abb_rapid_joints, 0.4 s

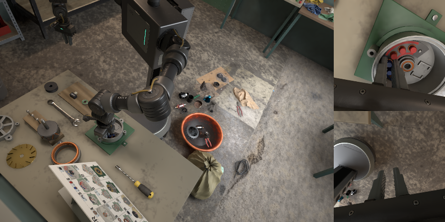R joints 114 48 -123 128 -69 4 -50, 417 -323 122, 0 0 -100, 60 -80 0, 18. L joints 102 42 -126 106 -61 1 -86, 495 330 40, 1 0 -100, -85 -53 0, 11. Torso joints 726. Base. Camera 646 783 973, -45 -37 -81, -80 58 18
T_ROB_R: MoveAbsJ [114.4,47.8,-122.9,128.3,-69.0,4.0,-50.0], vmax, fine, tool0;
T_ROB_R: g_MoveTo 17.5;
T_ROB_L: MoveAbsJ [102.0,41.9,-125.5,106.1,-60.8,1.0,-86.0], vmax, fine, tool0;
T_ROB_L: g_MoveTo 10.6;
Set_torso [725.9];
Set_base [0.0,0.0,0.0];

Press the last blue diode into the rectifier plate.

T_ROB_R: MoveAbsJ [114.1,47.4,-122.9,127.8,-68.9,4.1,-50.1], vmax, fine, tool0;
T_ROB_L: MoveAbsJ [98.8,42.4,-123.1,104.5,-61.7,-0.2,-87.6], vmax, fine, tool0;
T_ROB_L: g_MoveTo 0.0;
